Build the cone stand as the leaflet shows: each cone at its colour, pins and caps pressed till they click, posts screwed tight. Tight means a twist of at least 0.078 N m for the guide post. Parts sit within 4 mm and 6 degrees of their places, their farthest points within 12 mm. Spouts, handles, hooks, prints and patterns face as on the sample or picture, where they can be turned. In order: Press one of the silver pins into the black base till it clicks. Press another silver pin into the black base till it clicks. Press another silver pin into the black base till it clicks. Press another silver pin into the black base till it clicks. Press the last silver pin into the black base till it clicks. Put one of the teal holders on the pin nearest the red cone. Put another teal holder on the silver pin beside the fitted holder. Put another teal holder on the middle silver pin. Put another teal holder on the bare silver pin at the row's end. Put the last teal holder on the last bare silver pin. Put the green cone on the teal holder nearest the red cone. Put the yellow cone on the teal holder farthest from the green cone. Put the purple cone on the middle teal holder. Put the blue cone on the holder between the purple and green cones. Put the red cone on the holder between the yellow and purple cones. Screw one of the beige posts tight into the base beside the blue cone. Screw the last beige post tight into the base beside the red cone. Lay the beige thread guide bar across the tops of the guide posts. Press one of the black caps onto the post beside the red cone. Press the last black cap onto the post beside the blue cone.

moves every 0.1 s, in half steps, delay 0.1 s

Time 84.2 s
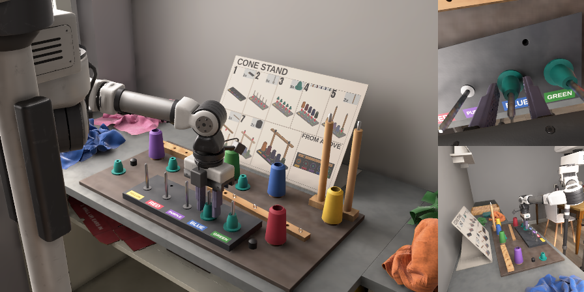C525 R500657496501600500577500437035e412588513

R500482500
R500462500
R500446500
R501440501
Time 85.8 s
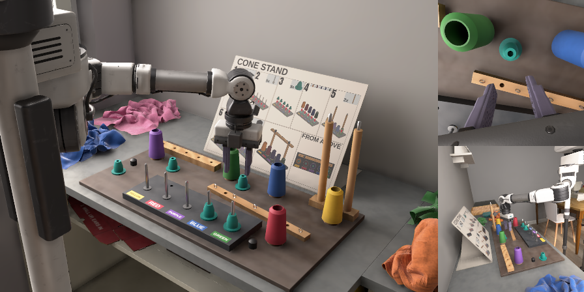C525 R519650534500600500597500476042e430585517

R513506525500492500500
R505502510
hold
R500500500503500500500
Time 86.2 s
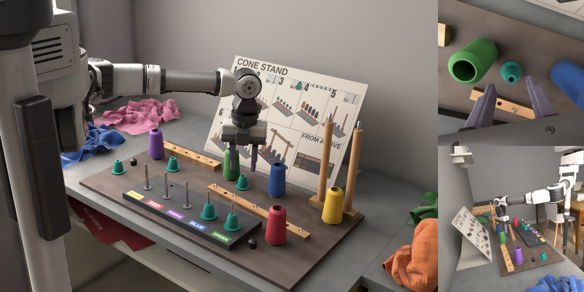C525 R522652540500600500599500484042e435585517

hold
hold
R500512500
R500526500
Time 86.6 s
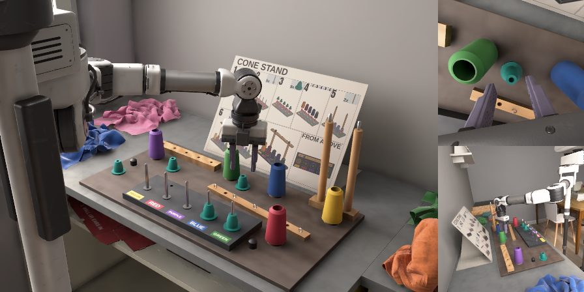C525 R522652540500600501599500484042e435585517

R500538500
R500542500
R500538500e504526496
R501528499
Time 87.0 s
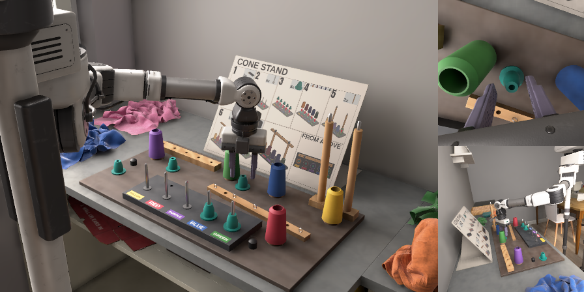C525 R522660540500600501599500484042e435590517

R500514500
hold
hold
R500500500500500500478
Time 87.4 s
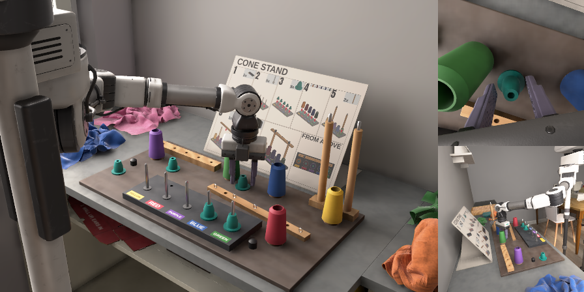C525 R522662540501600501599500484042e436591516

hold
hold
hold
hold
hold
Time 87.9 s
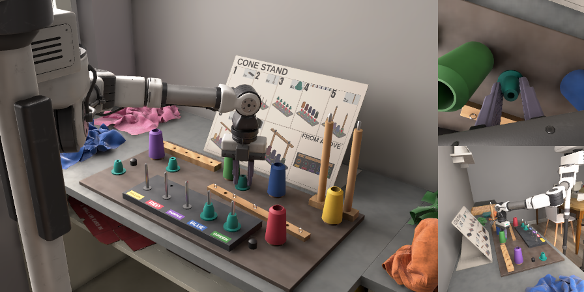C525 R522662540501600501599500484024e436591516

R499490499
R496476496
R484460485
R465452467
R446448452
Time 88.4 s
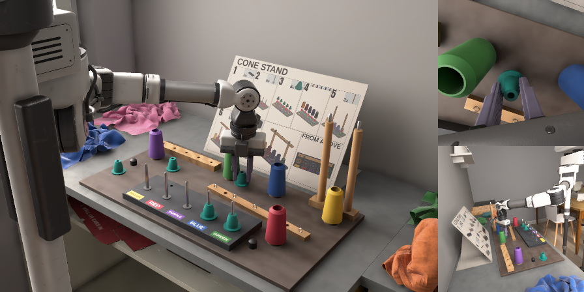C525 R521658539501600501599500484024e433589517

R436452443
R433454437
R431456436e428486484
R431454436
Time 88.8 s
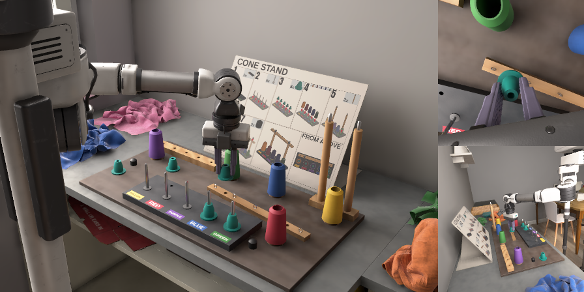C525 R509648528501600502599499484024e419584515

R433454437497500500500
R434458439
R437464441
R449478452
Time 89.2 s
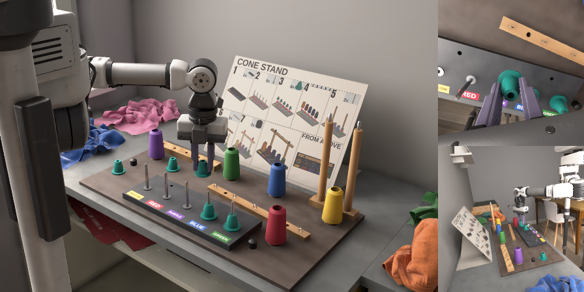C525 R495639515501600501599499484024e404580511

R467500468
R483512483
hold
hold
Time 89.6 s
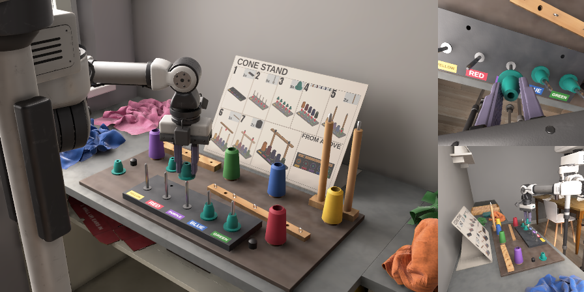C525 R487637507500600501599500484024e396579507

hold
R501514501e503512500
R501528501e501522499
R500546500
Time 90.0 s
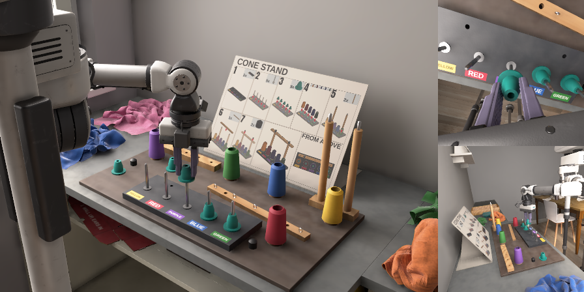C525 R487639507500600501599500484024e396580507

R500556500
R500564500
R500564500
R500552500
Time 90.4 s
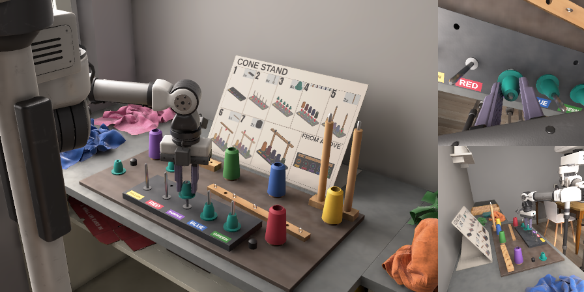C525 R487651507500600501599500484024e397585507

R500534500
R500516500
hold
hold
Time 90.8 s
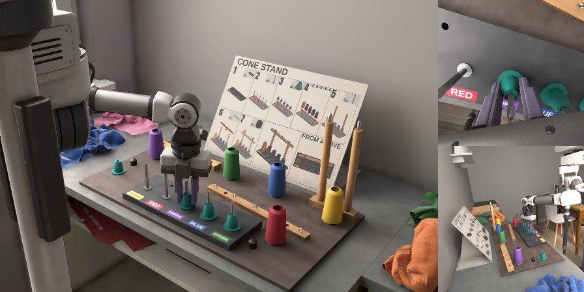C525 R487657507500600501599500484024e397589506

R500500500500500500511
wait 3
R500500500
hold
R500490500
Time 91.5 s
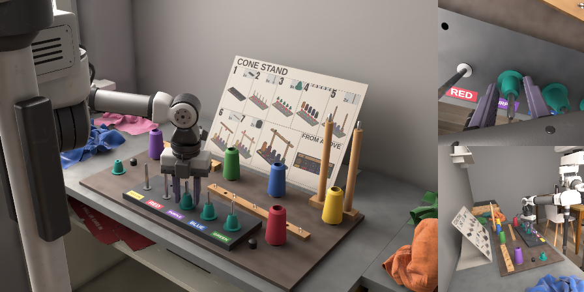C525 R487657507500600501599500484035e397589506

R500472500e497494500
R500454500
R500442500
R499436504500502500500
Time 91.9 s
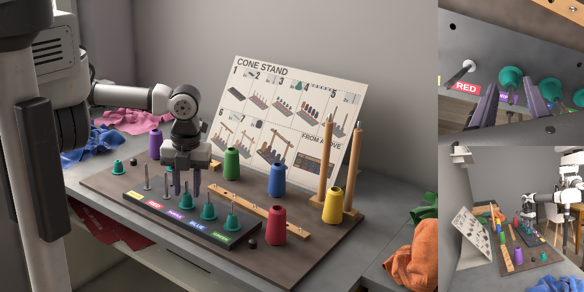C525 R487651507501600501599500484035e397587506

R498436509500504500500
R493452529500506500507
R486478557500510500500
R479504583499512501500e491498495
